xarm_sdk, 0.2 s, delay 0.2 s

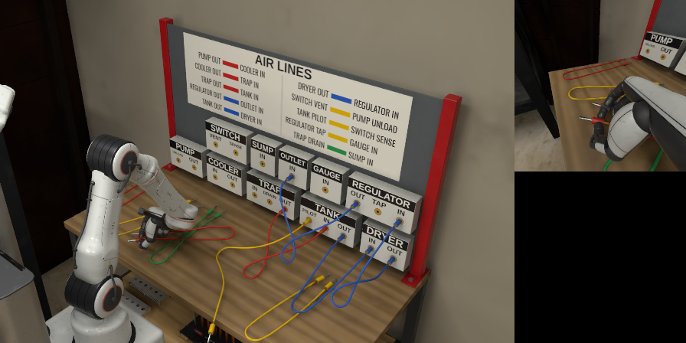R 425 267 20, -36 39 -85, 70 72 3, 0, tips 25 50 155, 27 79 156, 9 64 89, -15 61 80, -31 60 72. Base. Camera -510 -989 1251, 66 53 -53, 62 -78 0
arm.set_servo_cartesian([425.3, 267.3, 20.0, 177.7, -31.5, 137.1])
arm.set_gripper_position(0)
arm.move_thumb(25.3, 50.0, 154.6)
arm.move_index(27.2, 78.7, 155.8)
arm.move_middle(9.1, 63.9, 89.1)
arm.move_ring(-14.7, 60.9, 79.6)
arm.move_little(-31.3, 59.9, 72.4)
base.move(0.0, 0.0, 0.0)

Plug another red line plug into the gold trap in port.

arm.set_servo_cartesian([435.0, 258.4, 115.1, 170.0, -32.3, 133.7])
arm.move_thumb(25.6, 60.8, 150.2)
arm.move_index(27.8, 69.1, 151.4)
arm.move_middle(9.2, 63.9, 89.1)
arm.move_ring(-15.1, 61.4, 79.2)
arm.move_little(-31.3, 59.9, 71.4)
base.move(0.1, 0.0, 0.0)
